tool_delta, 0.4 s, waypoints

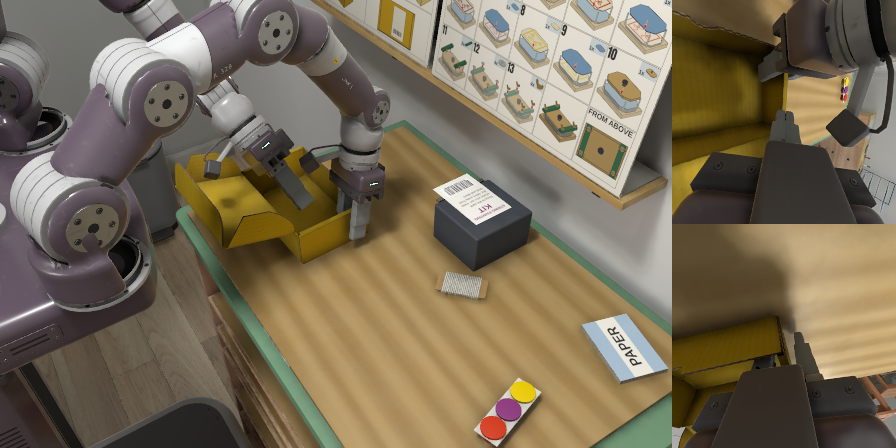R -19 773 856, -14 97 -18, 53 -8 -84, 30. L -98 702 848, 58 71 -39, 31 -64 -71, 0. Base. Camera 814, -4 67 74, 100 6 0

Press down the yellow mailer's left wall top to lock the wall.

R495502479500500500500 L508490480511496501505 B500500500
